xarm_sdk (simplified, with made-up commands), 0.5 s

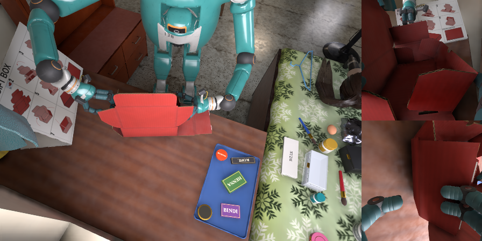R 522 -264 105, 2 59 -81, -12 81 58, 48, tips 0 -33 130, 12 32 131, -12 32 131. L 459 -3 65, 11 -99 -3, -97 -10 -24, 126, tips 0 82 140, 12 -85 139, -12 -86 139. Base. Camera 966 -8 796, -51 4 -86, -3 100 6
right.set_servo_cartesian([522.0, -264.4, 104.6, 144.5, 5.2, -175.0])
right.set_gripper_position(324)
right.move_thumb(0.0, -33.3, 129.9)
right.move_index(11.5, 31.7, 130.8)
right.move_middle(-11.5, 32.2, 130.5)
left.set_servo_cartesian([458.7, -3.5, 65.2, -97.6, -75.9, -166.5])
left.set_gripper_position(850)
left.move_thumb(0.0, 82.0, 140.4)
left.move_index(11.5, -84.8, 138.7)
left.move_middle(-11.5, -85.9, 138.5)
base.move(0.0, 0.0, 0.0)

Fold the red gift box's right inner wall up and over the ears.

right.set_servo_cartesian([523.0, -264.4, 104.0, 144.5, 5.1, -175.0])
right.set_gripper_position(326)
right.move_thumb(0.0, -33.4, 129.9)
right.move_index(11.5, 31.7, 129.8)
right.move_middle(-11.5, 32.4, 130.6)
left.set_servo_cartesian([466.5, -0.1, 61.3, -101.2, -80.1, -162.9])
left.move_thumb(0.0, 77.8, 142.7)
left.move_index(11.5, -81.0, 141.1)
left.move_middle(-11.5, -80.6, 141.6)
base.move(0.1, 0.0, 0.0)
